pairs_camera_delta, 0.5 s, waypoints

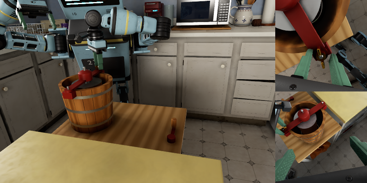R -419 -281 851, 42 89 -17, -71 21 -67, 110. L -180 -120 922, 3 91 41, -52 -33 79, 34. Base. Camera 477, -5 -92 -40

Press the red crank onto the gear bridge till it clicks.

R: position x=+0 y=+0 z=+0 | L: position x=+17 y=-24 z=-26 rotation rx=-0.8 ry=-2.5 rz=-0.1 | base forward=+0 left=+0 turn_left=+0.0
